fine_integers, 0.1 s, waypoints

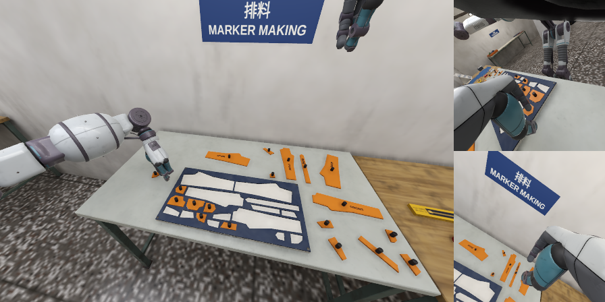R 679 -158 580, 0 0 -100, 100 0 0, 13, tips 21 34 153, 23 82 155, 8 54 93. L 623 384 87, -4 -6 -100, 50 86 -7, 13, tips 21 -34 153, 23 -82 155, 9 -54 93. Base. Camera 220 17 603, 76 15 -63, 20 -98 0
67905,-15760,57950,22221,22205,40,1321,2138,3439,15334,2319,8163,15510,849,5438,9259,62314,38446,8684,-8121,-30088,1059,1313,2110,-3416,15315,2316,-8172,15512,897,-5368,9253,0,0,0

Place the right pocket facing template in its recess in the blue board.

67855,-15733,57854,22228,22216,-2,1316,2119,3447,15337,2301,8086,15457,841,5502,9320,64144,40939,8675,-6212,-30693,979,1357,2109,-3429,15315,2313,-8162,15508,896,-5374,9272,-74,-56,-5
